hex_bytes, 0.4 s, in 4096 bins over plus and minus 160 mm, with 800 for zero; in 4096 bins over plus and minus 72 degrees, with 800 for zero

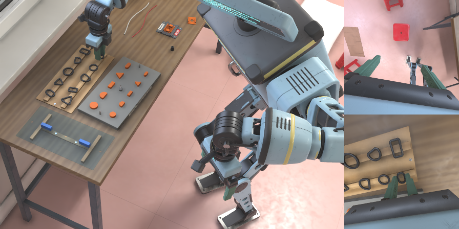R -177 1415 1403, 0 100 0, 44 0 90, 22. L 197 1149 707, 0 100 0, -44 0 90, 110. Base. Camera 1456, 5 78 62, 100 -7 0

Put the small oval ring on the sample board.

6F27C26D48007FA9B4DB3800800800800800800000800800800
